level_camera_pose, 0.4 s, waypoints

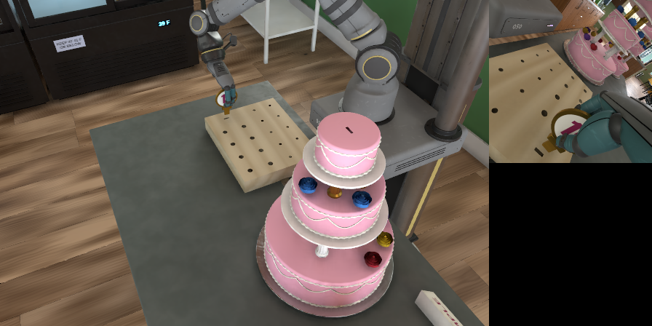R -59 706 954, 0 100 0, 40 0 -92, 0, tips 13 34 104, 20 46 105, 5 45 106. Base. Camera 1571, -1 70 71, 100 2 0
R485677488500600500540500408000t500500500i500500500m500500500 B500500500

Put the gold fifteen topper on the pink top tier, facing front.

R499646462501600500502500400000t501513495i498494497m500492496
